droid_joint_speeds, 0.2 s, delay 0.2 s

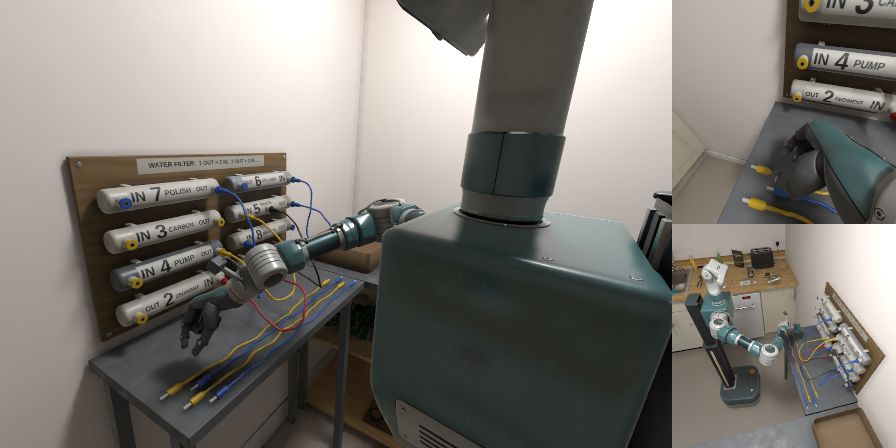R joints 80 36 -99 105 46 -42 96, 552 63 89, -8 53 -84, 100 8 -5, 11, tips 15 28 124, 15 65 125, 6 43 74, -10 40 66, -22 39 60. Torso joints 693. Base. Camera 7 312 505, 58 -77 -27, -79 -61 5

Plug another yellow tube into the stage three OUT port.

[-0.01, -0.01, 0.00, -0.02, 0.00, 0.01, 0.00, 0.88, 0.000, 0.000, 0.000, 0.000, 0.000, 0.000, 0.000, 0.000, 0.000, 0.000, 0.000, 0.000, 0.000, 0.000, 0.000, 0.000, 0.000, 0.000, 0.00]
